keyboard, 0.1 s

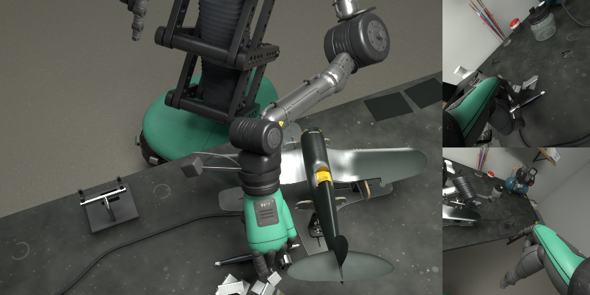R -110 468 587, 0 100 0, -39 0 -92, 72, tips 15 -12 123, 16 105 124, 6 44 74, -10 40 66, -22 39 60. L 59 724 276, 0 100 -1, -21 1 98, 12, tips 17 -27 107, 18 -66 107, 6 -43 74, -10 -40 66, -21 -39 60. Camera 748, 0 83 56, 100 0 0

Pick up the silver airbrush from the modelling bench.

R> x1 L> f3
